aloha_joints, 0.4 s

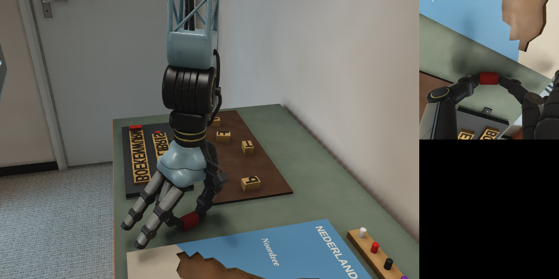R joints -11 51 -6 135 -50 -6 -138, 460 35 26, -4 -1 -100, -96 -26 4, 36, tips 0 -31 176, 30 124 157, 0 28 178, -30 123 159. Torso joints 635. Camera 285 -516 536, 32 81 -50, 93 -37 1
[-0.194, 0.898, -0.104, 2.350, -0.868, -0.098, -2.413, 0.24, 0.000, -0.031, 0.176, 0.030, 0.124, 0.157, 0.000, 0.028, 0.178, -0.030, 0.123, 0.159, 0.635]

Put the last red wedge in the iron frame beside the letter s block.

[-0.182, 0.880, -0.092, 2.357, -0.875, -0.084, -2.411, 0.13, 0.000, -0.027, 0.175, 0.030, 0.112, 0.167, 0.000, 0.023, 0.176, -0.030, 0.116, 0.164, 0.635]
